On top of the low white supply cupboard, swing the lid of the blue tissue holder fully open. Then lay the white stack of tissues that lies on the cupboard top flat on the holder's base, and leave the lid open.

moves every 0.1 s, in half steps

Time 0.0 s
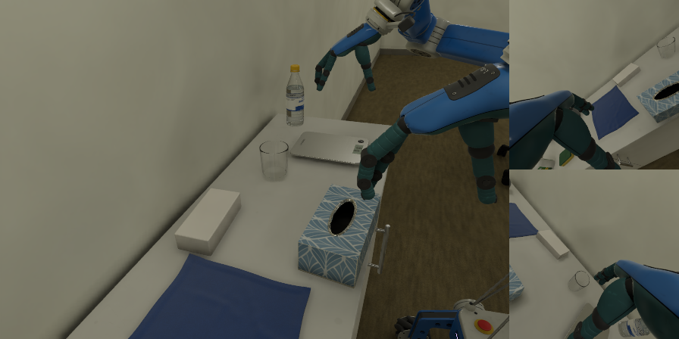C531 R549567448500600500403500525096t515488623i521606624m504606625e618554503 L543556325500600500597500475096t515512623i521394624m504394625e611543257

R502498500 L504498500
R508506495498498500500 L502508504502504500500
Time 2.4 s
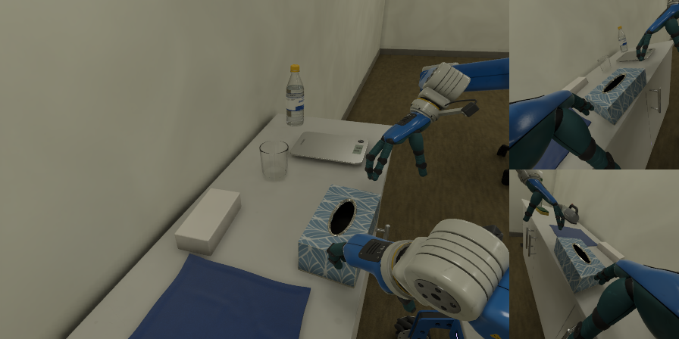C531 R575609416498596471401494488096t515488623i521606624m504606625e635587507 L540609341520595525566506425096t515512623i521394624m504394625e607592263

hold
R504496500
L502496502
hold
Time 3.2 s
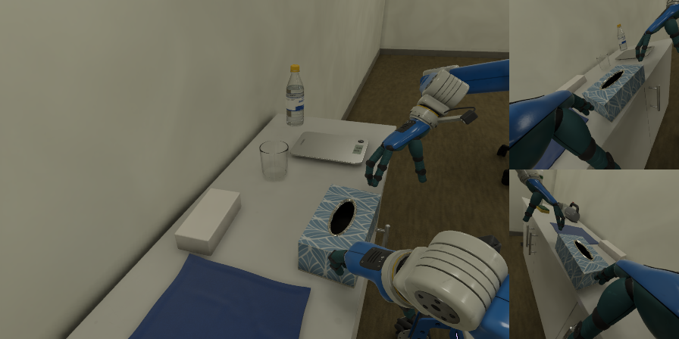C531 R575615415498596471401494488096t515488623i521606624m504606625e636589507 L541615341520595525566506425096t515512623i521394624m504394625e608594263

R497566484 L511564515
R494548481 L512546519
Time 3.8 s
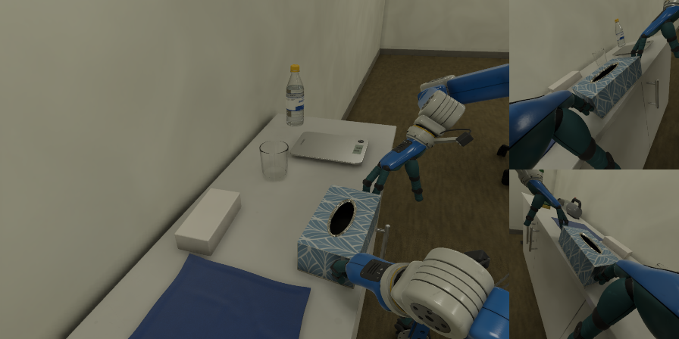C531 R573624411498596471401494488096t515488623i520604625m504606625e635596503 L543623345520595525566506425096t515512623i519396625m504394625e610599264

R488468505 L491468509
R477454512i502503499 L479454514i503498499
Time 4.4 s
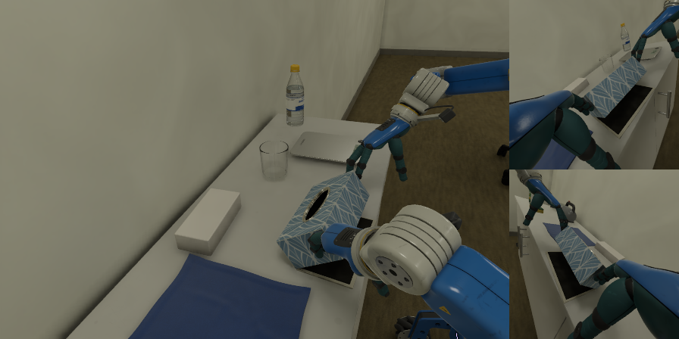C531 R563611417498596471401494488096t515488623i520604625m504606625e629588504 L532611350520595525567506426096t515512623i520395624m504394625e598594269

R431464534 L434464539
R433478532i504506498 L434478539i504498499
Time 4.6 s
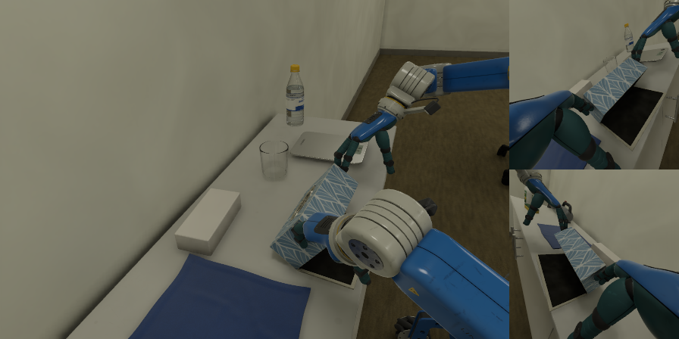C531 R556608420498596471401495488096t515488623i520605624m504606625e628586504 L525608354520595525567505426096t515512623i520395624m504394625e592593273

R437488531 L441490535
R446500525 L447500532
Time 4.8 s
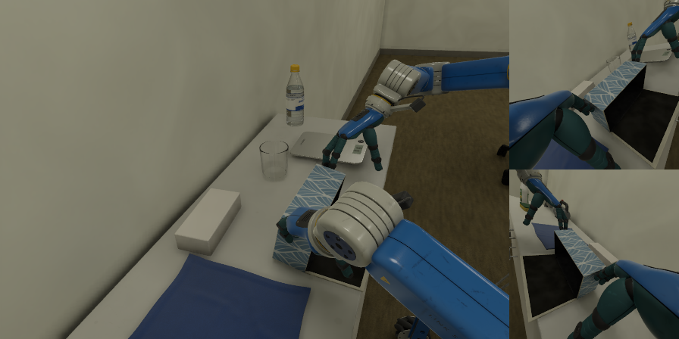C531 R550608423498596471401495488096t515488623i521605624m504606625e626584504 L519608356521595525567505426096t515512623i520398625m504394625e587593278

R454506522i504505498 L456506526i504494498
R469510515 L470512522
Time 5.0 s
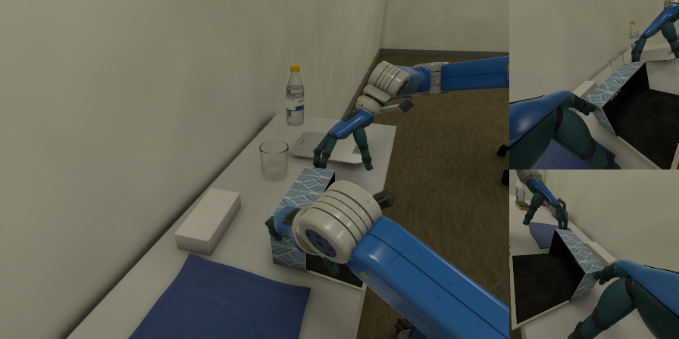C531 R546609425498596471401495488096t515488623i521605624m504606625e625584503 L516609358521595525567505426096t515512623i520398625m504394625e583593281

R481510508 L483512515i505492497
R492510501i503502499 L493510509
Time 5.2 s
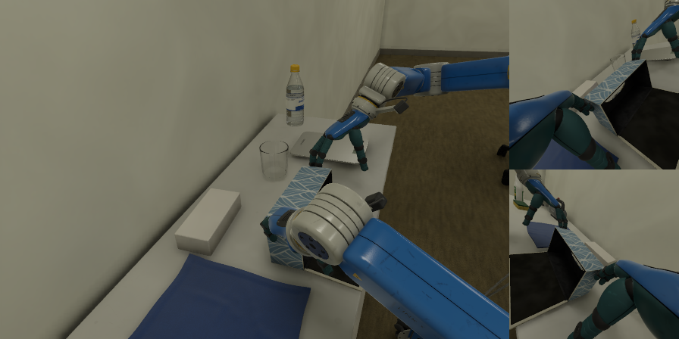C531 R544610426498596471401494488096t515488623i521605624m504606625e625585503 L513610359520595526567506426096t515512623i521396625m504394625e582593283

Ri503500500 Li505493498
Ri503498501 L503500506
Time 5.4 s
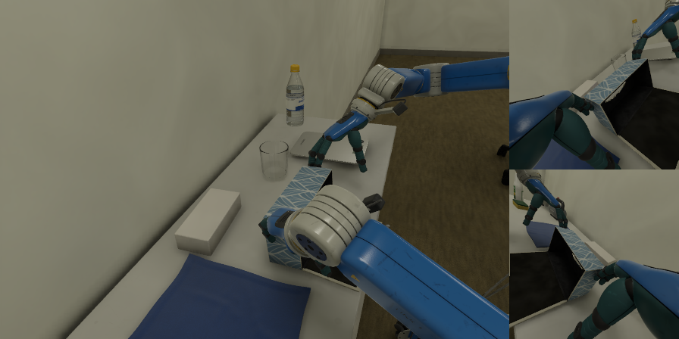C531 R544611426497596471401494489096t515488623i522603624m504606625e625585503 L513611359520595526567506426096t515512623i521394624m504394625e582593283

R500498498i502498502
Ri502498501
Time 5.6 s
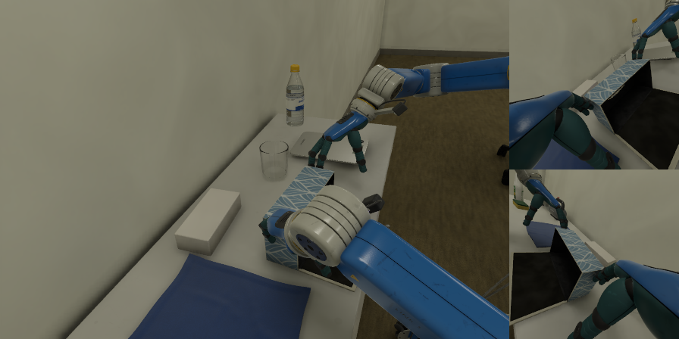C531 R544611426497596471401494488096t515488623i522600626m504606625e625585503 L513611360520595525567506426096t515512623i521392623m504394625e582593283

Ri502501500 Li504497499
R502496498500498500500i502503499 Li503498499
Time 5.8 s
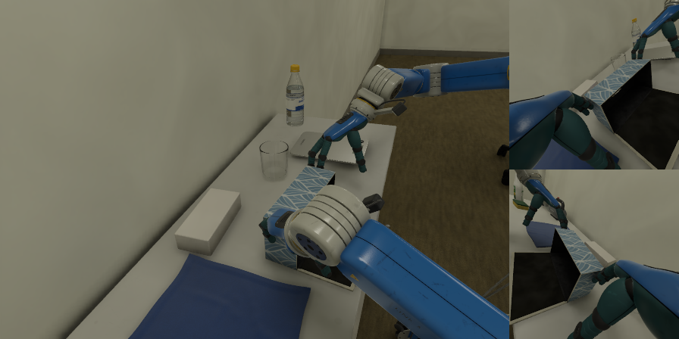C531 R544611426498596471401494488096t515488623i522597626m504606625e625585503 L513611360520595525567506426096t515512623i522392623m504394625e582593283

Li503499500
R508494505i501505499 L500492496
R515488517i501504499 L493486483i503500500
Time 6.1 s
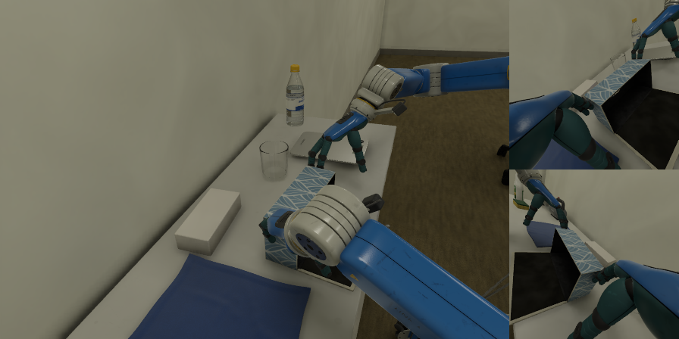C531 R544611426498596471401494488096t515488623i522598626m504606625e625585503 L513611360520595525567506426096t515512623i522392623m504394625e582593283

R526468528i501504499 L488462475
R535444533i499504499 L488430477i499502501
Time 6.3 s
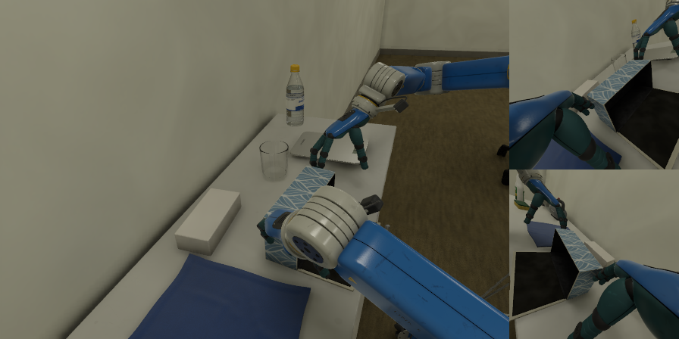C531 R546609429498596471401494488096t515488623i523601625m504606625e628584505 L512609357520595525566506425096t515512623i525392623m504394625e581592283

R547424536500504500500i499504499 L480410500498496504500i497502501
R559416541500512500500i499503499e543452534 L463410531496488506500
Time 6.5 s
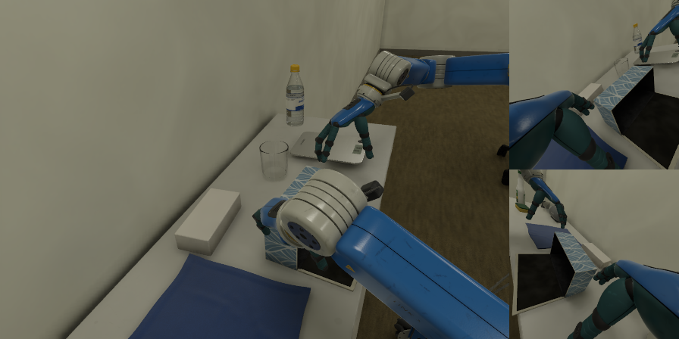C531 R549603432497596471401494488096t515488623i522605625m504606625e631579508 L510601356519595525567506426096t515512623i523393624m504394625e579588284

R570420550500522500500e557452535 L445436562491482509500
R577428559500532500500 L431464584489476511500
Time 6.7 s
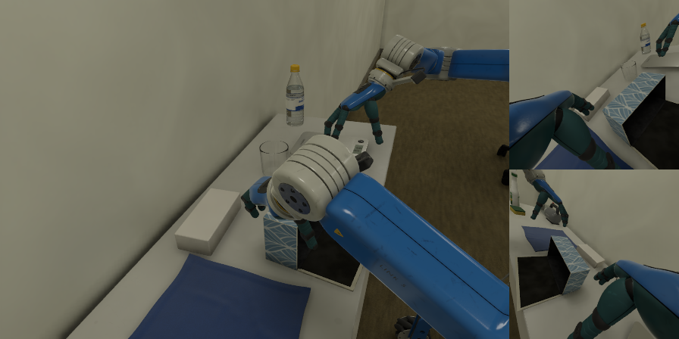C531 R556595436495596471400493495096t515488623i522605625m504606625e636575512 L505594361516596524571506429096t515512623i522394624m504394625e574584288

R575438561500534498500 L426488594489474515500
R571446556500534498500 L423496600489474515500
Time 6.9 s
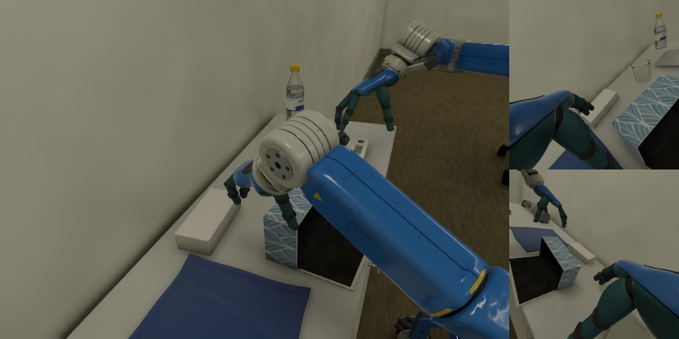C531 R563589442492596472400493506096t515488623i521604625m504606625e644569515 L497593370510597521576506435096t515512623i522394624m504394625e568581296

R556460545500528498500 L424496596488474517500
R543470534500522500500 L421498598487472515500
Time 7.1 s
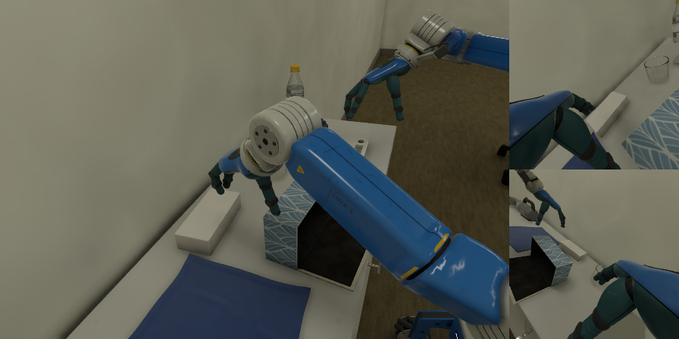C531 R568585447489596473402494516096t515488623i521604625m504606625e651564517 L490593379504598518581507441096t515512623i522394624m504394625e564579305

R526482520500512500500 L421498598488472517500
R513488509 L421500600488472517500
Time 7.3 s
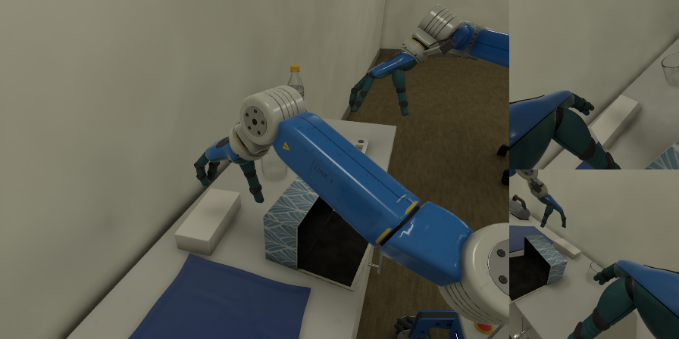C531 R571583449488596473403493521096t515488623i521604625m504606625e655561518 L482593388499599514585508449096t515512623i522394624m504394625e560576315

L426514594488474517500
L430536586489476515500
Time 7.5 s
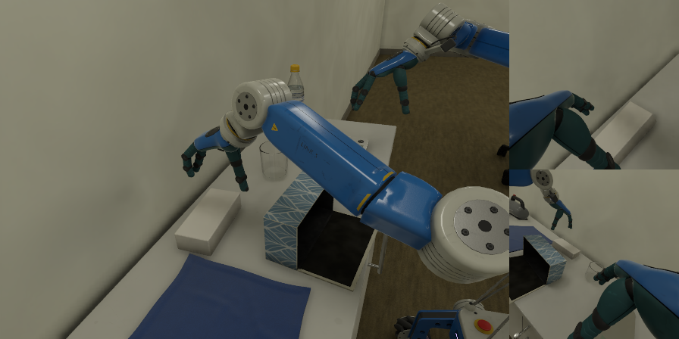C531 R571583450488596473403494522096t515488623i521604625m504606625e655561518 L474593397493599510589511456096t515512623i522394624m504394625e558572327

L448562566491480511500
R502498498 L471578538
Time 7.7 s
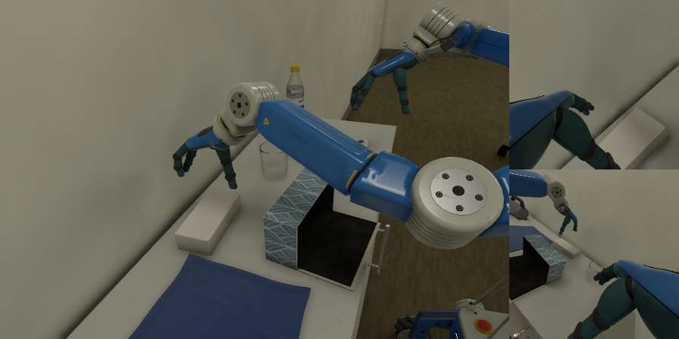C531 R571583450488596473403494522096t515488623i521604625m504606625e655561518 L468598404489599506591513462096t515512623i522394624m504394625e558570338

L489578511
L498566498
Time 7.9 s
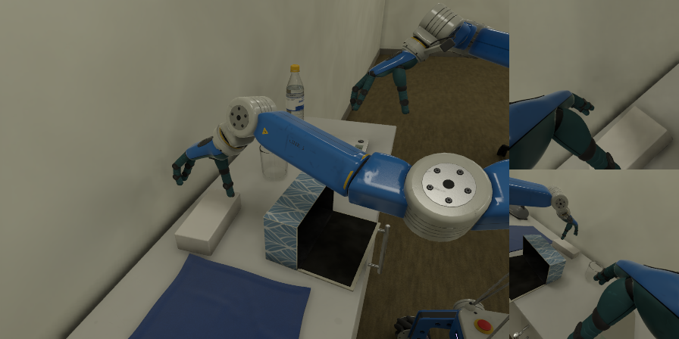C531 R572583450488596473403494522096t515488623i521604625m504606625e655561518 L467606406488599505592513463096t515512623i522394624m504394625e559573341

L500540496
L502518498
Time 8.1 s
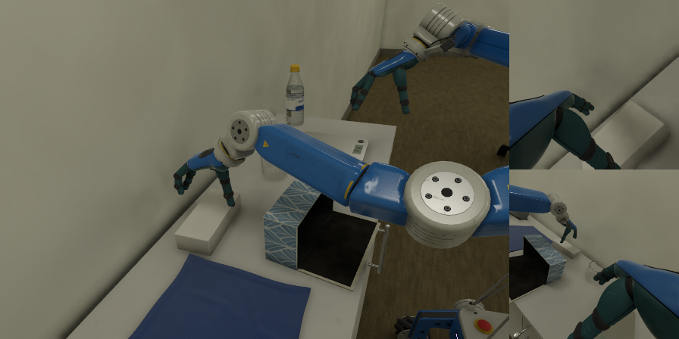C531 R571583450488596473403494522096t515488623i521604625m504606625e656561518 L466611406488599505592513463096t515512623i522394624m504394625e559575341

L502502500500500502500
hold
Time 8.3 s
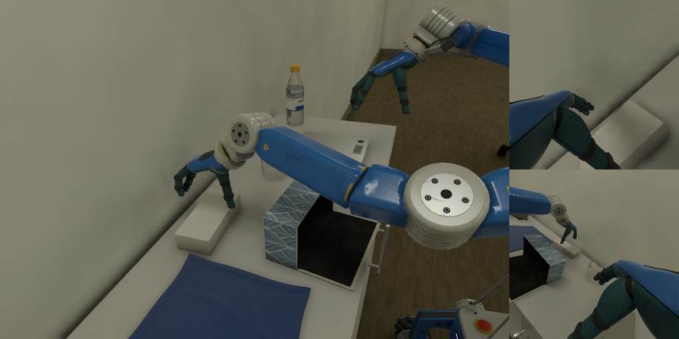C531 R572583450488596473403494521096t515488623i521604625m504606625e656561518 L466612406487599505592514463096t515512623i522394624m504394625e559576341

hold
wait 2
L503498494
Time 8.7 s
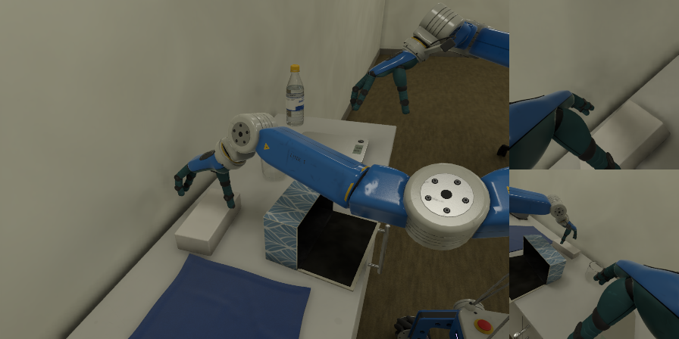C531 R571583450488596473403494521096t515488623i521604625m504606625e656561518 L466612406487599505592514463096t515512623i522394624m504394625e559576341

R500496496
hold
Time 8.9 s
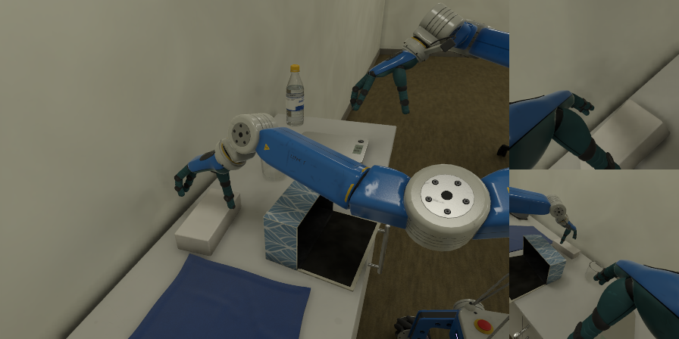C531 R571583450488596473403494522096t515488623i521604625m504606625e655561518 L467612405487599505592514463096t515512623i522394624m504394625e559576341

hold
R502498496
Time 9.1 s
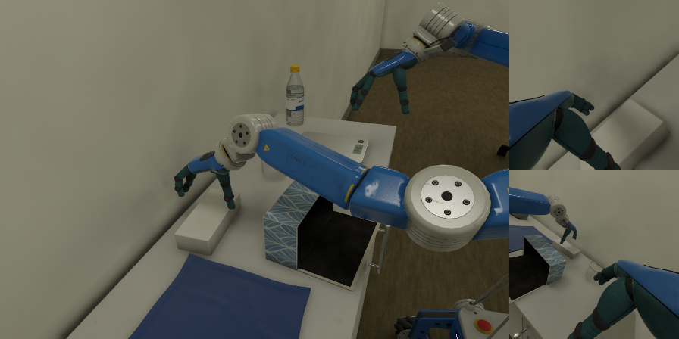C531 R571583449488596473403494522096t515488623i521604625m504606625e655561518 L466612405487599505592514463096t515512623i522394624m504394625e559576341

hold
L502502498500498500500
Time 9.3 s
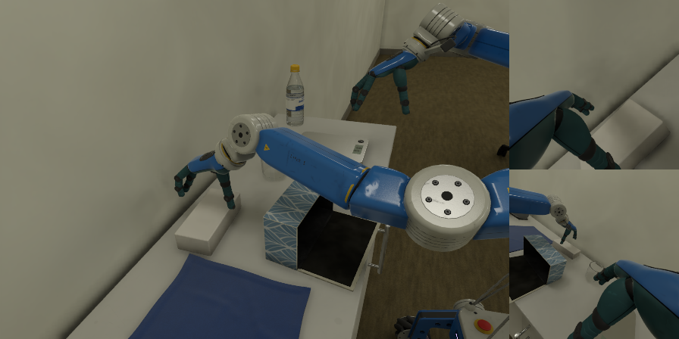C531 R571583449488596473403494522096t515488623i521604625m504606625e655561518 L466612405487599505592514463096t515512623i522394624m504394625e559576341

L500526500500494500500
L498550500500492500500
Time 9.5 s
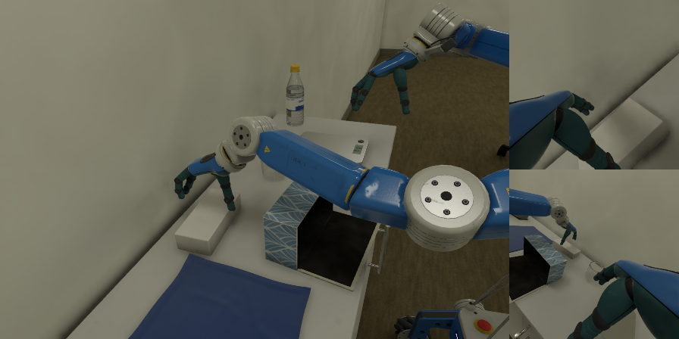C531 R572583449488596473403494522096t515488623i521604625m504606625e655561518 L466613405487599505592514464096t515512623i522394624m504394625e560577341

L498564500
L500558498
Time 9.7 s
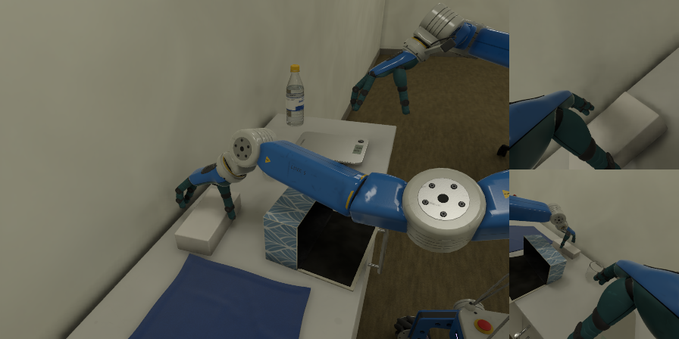C531 R571583449488596473403494522096t515488623i521604625m504606625e655561518 L466621406487599504593514467096t515512623i522394624m504394625e560579343

L502544498
R502496498500502500500 L502528496
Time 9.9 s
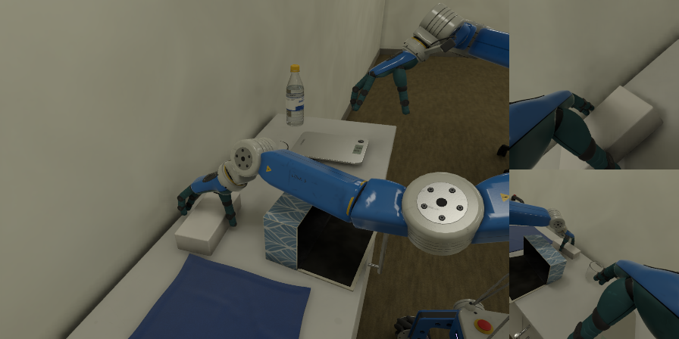C531 R571583449488596473403494522096t515488623i521604625m504606625e655561518 L466625406487599504593514467096t515512623i522394624m504394625e561581344

L502510498
hold
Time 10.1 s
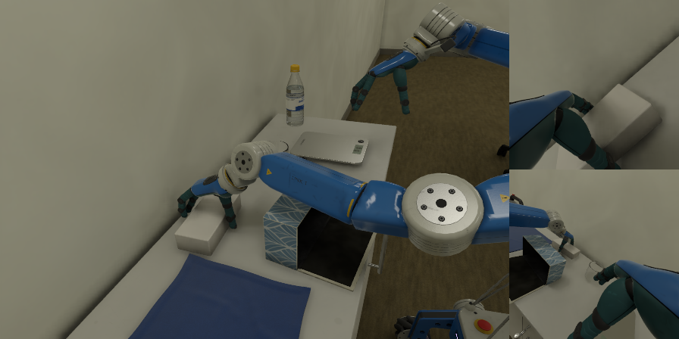C531 R571583449488596473403494522096t515488623i521604625m504606625e655561518 L466627406487599504593514467096t515512623i522394624m504394625e561582344

hold
hold
Lt500494501i499506501m500507500
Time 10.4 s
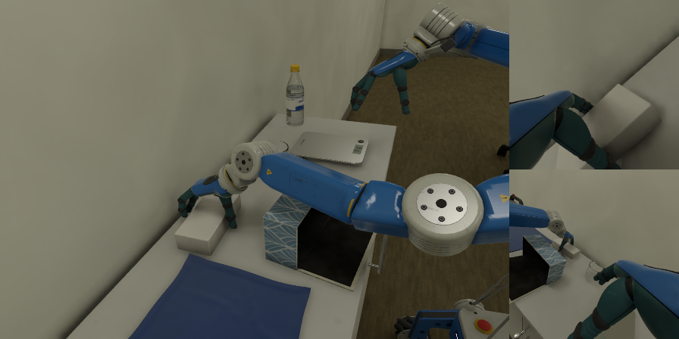C531 R571583449488596473403494522096t515488623i521604625m504606625e655561518 L466627406487599504593514467096t515512623i522395624m504394625e561582344

Lt500489501i499512501m500512500
Lt500485501i500514501m500512500
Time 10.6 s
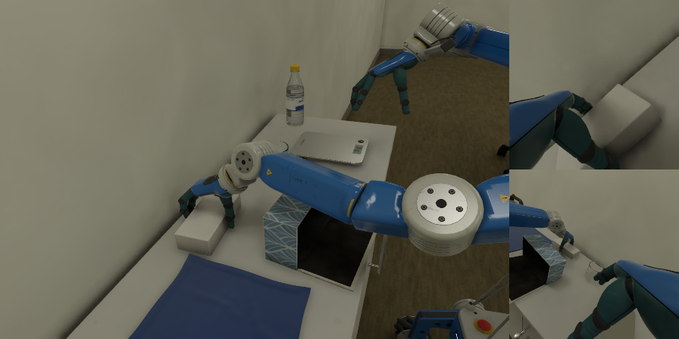C531 R571583449488596473403494522096t515488623i521604625m504606625e655561518 L466627406487599504593514467090t515506624i521402626m504401625e561582344

Lt500487500i500511500m500512500
Lt500496500i500501500m500501500
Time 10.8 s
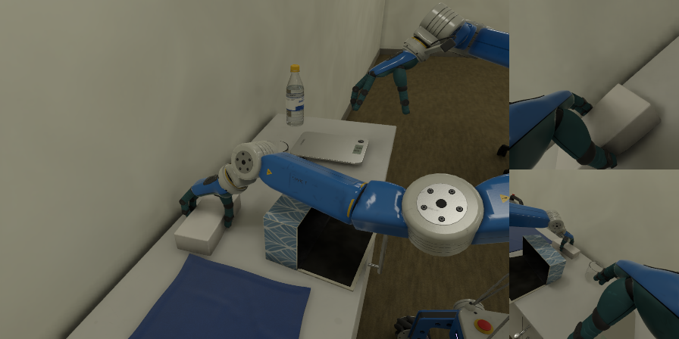C531 R571583449488596473403494522096t515488623i521604625m504606625e655561518 L466627406487599504593514467074t515498624i521409625m504409625e561582344

Lt500492500i500505500m500503500
Lt500487500i500508500m500505499
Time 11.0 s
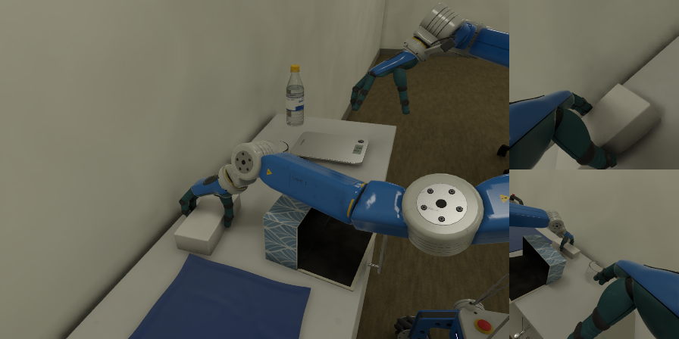C531 R571583449488596473403494522096t515488623i521604625m504606625e655561518 L466627406487599504593514467073t515496624i521410625m504408625e561582344

Li500509500
Lt500489500i500508500m500505500
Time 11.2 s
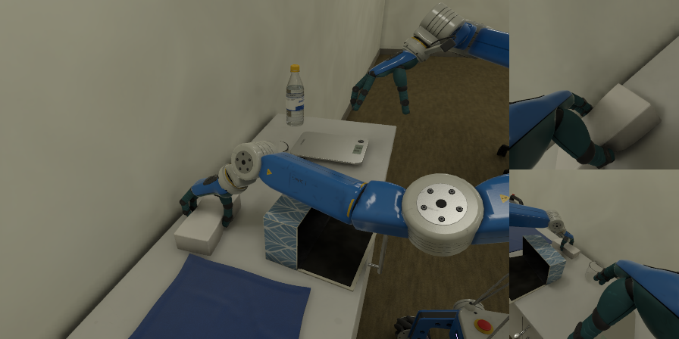C531 R571583449488596473403494522096t515488623i521604625m504606625e655561518 L466627406487599504593514467065t515492624i521413625m504411625e561582344

Lt500490500i500507500m500505500
L502494498t500492500
L502484498t500494500i500504500
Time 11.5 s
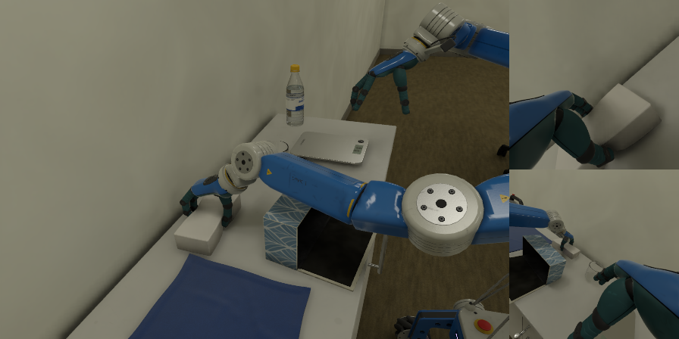C531 R571583449488596473403494522096t515488623i521604625m504606625e655561518 L466627406487599504593514467063t515491624i521414625m504412625e561582344

L502468498t500496500i500503500
L502446498t500497500i500502500m500502500
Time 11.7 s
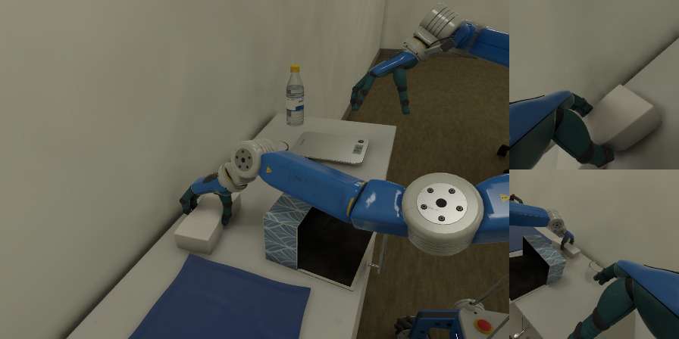C531 R571583449488596473403494522096t515488623i521604625m504606625e655561518 L466625406487599504593514467064t515492625i521414625m504413625e561581344

L502424498t500497500e489464493
L502398496t500497500i500502500
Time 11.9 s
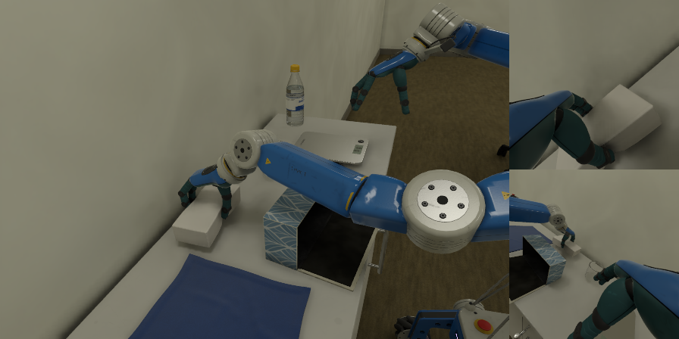C531 R571583449488596473403494522096t515488623i521604625m504606625e655561518 L466619406487599504593514467066t515494624i521414625m504413625e560578343

L504380496t500497500i500502500
L510368495
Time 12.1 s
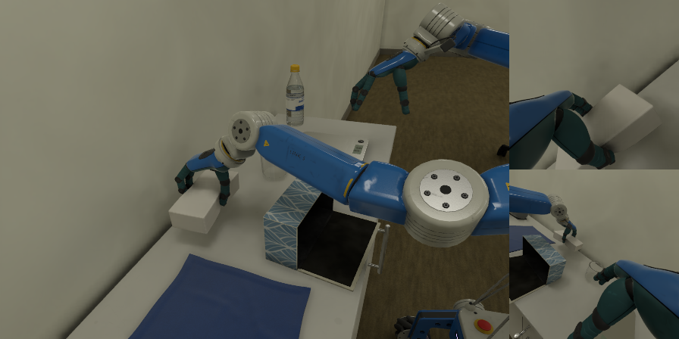C531 R571583449488596473403494522096t515488623i521604625m504606625e655561518 L466611406487599504593514467066t515494624i521414625m504413625e559573342

L525376492t501495500
L556404481502504500500t501494500i500503500
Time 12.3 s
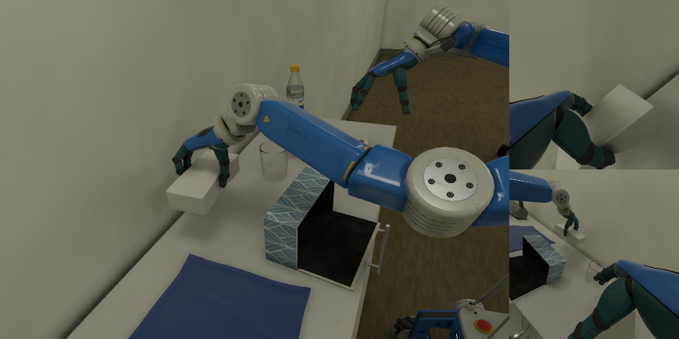C531 R571583449488596473403494522096t515488623i521604625m504606625e655561518 L468596405486599504593514467067t515495624i521413625m504413625e558569340

L589438471500506500500t500493500
L612472461500508500500t500493500e505532398
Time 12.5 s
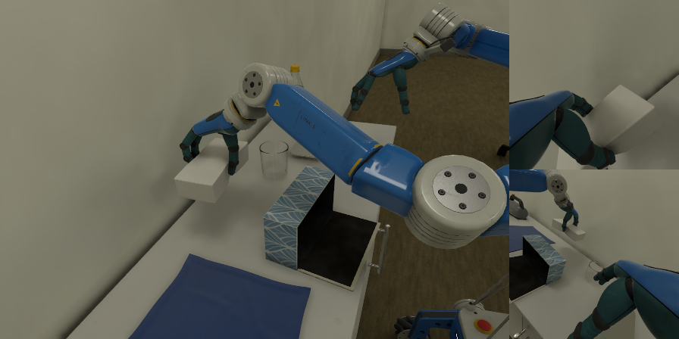C531 R571583450488596473403494522096t515488623i521604625m504606625e655561518 L475590403486599505592515465067t515495624i521413625m504413625e558570332

L622490460500508498500t500494500e513534399
L626502459500508498500
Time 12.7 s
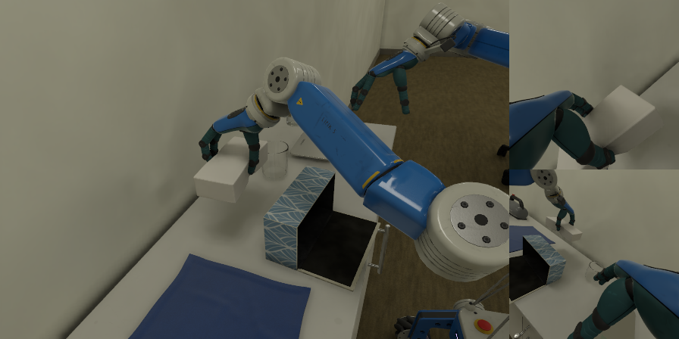C531 R571583449488596473403494522096t515488623i521604625m504606625e655561518 L483588401486599505592515463066t515494624i521413625m504413625e559573322

L626504461500508498500t500495500
L624502460500508498500t500496500i500502500
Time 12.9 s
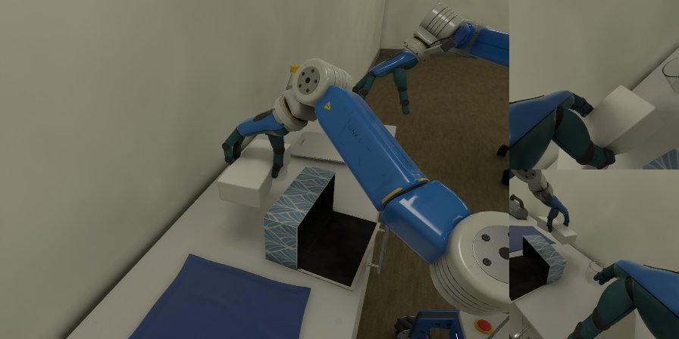C531 R571583449488596473403494522096t515488623i521604625m504606625e655561518 L498589396486599506591515460067t515494624i521413625m504413625e561577314

L626504461500508496500
L626502461500508498500
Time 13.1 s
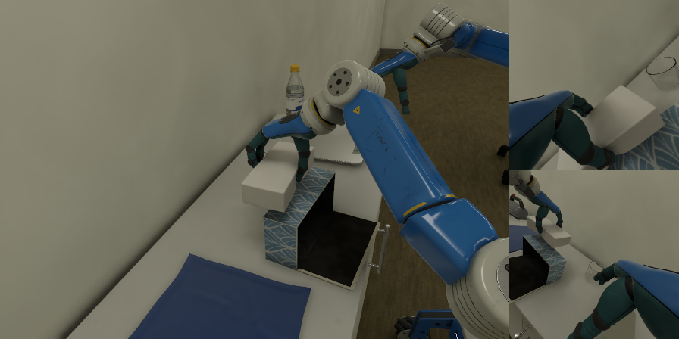C531 R571583449488596473403494522096t515488623i521604625m504606625e655561518 L509589393486599506590515458067t515495624i521413625m504413625e563579307

L626504463498508498500
L624504462498508498500
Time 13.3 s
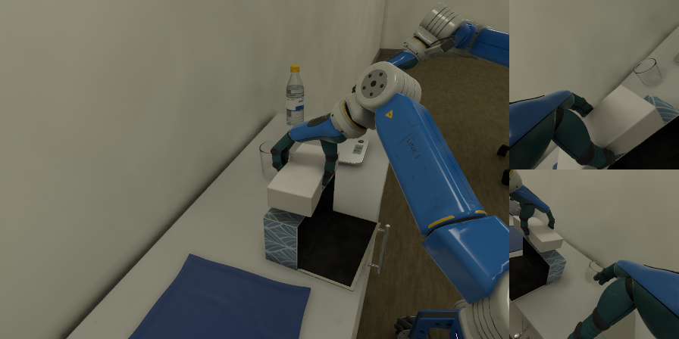C531 R571583449488596473403494522096t515488623i521604625m504606625e655561518 L521589389486599507588515456067t515495624i521413625m504413625e566581301

L618512464500508498500e531514446
L603540469500506498500e535522447
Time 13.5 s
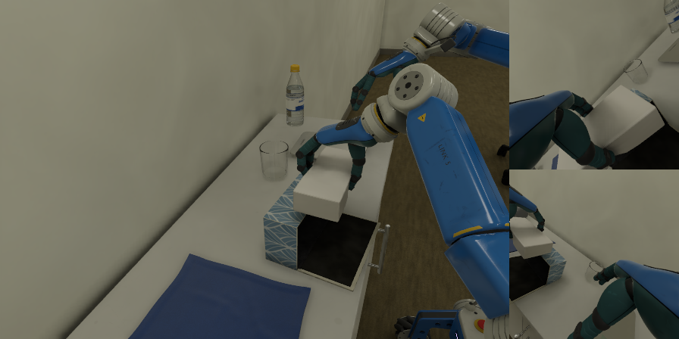C531 R571583449488596473403494522096t515488623i521604625m504606625e655561518 L530590386486599506588515454067t515495624i521413625m504413625e569583296

L580568475500506498500
L550588484
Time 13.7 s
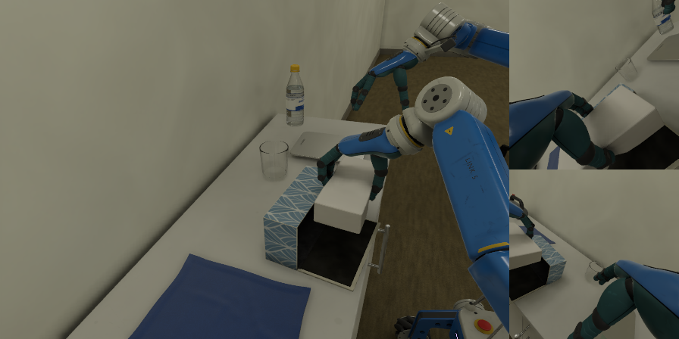C531 R572583449488596473403494522096t515488623i521604625m504606625e655561518 L539594384486599507587515453067t515495624i521413625m504413625e573585291

L521586492
L506572499
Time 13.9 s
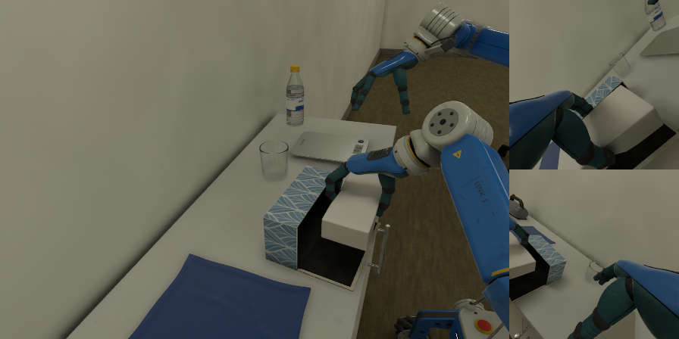C531 R571583449488596473403494522096t515488623i521604625m504606625e655561518 L543603382487599507586515451067t515495624i521413625m504413625e576590288

L502550500500500498500
L502526500
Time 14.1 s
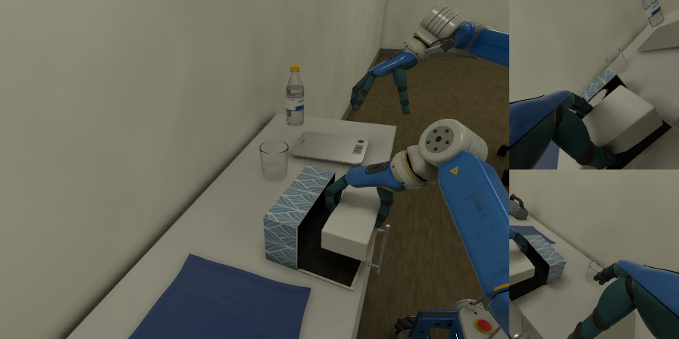C531 R571583449488596473403494522096t515488623i521604625m504606625e655561518 L543610382488599507586514451067t515495624i521413625m504413625e578593287

hold
hold
